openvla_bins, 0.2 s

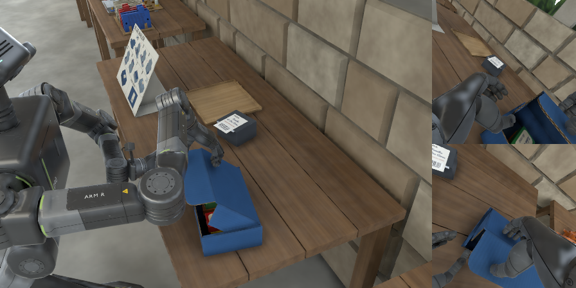R -50 43 1206, -17 81 56, 96 2 26, 70, tips 15 4 124, 21 90 125, 4 89 125, -13 90 121, -27 91 108. L -99 59 1311, 97 24 2, -14 62 -77, 42, tips 15 -15 124, 21 -73 125, 5 -70 125, -12 -71 121, -28 -71 110. Base. Camera 973, -6 -79 -61

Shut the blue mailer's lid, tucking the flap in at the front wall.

128 128 128 128 128 128 187 128 128 128 128 128 128 128 128 128 128 128 128 128 128 128 127 111 152 140 137 137 191 128 134 129 128 119 128 127 118 128 128 121 129 128 120 127 128 128 128
